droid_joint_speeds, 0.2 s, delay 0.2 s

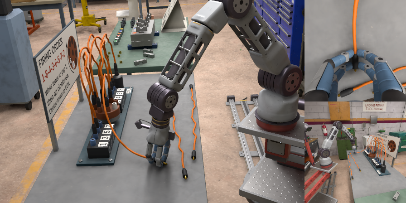R joints 24 32 107 -12 37 153, 810 -253 19, 3 -14 -99, -98 -20 0, 4, tips 19 -9 146, 18 10 147, -18 13 146, -18 -13 146. Torso joints 307. Base. Camera 1684 408 773, -72 -54 -43, -57 82 -8

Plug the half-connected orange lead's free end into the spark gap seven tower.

[0.33, -0.31, 0.37, 0.14, -0.74, -0.71, 1.00, 0.000, 0.000, 0.000, 0.000, 0.000, 0.000, 0.000, 0.000, 0.000, 0.000, 0.000, 0.000, 0.000, 0.000, 0.000, 0.00]
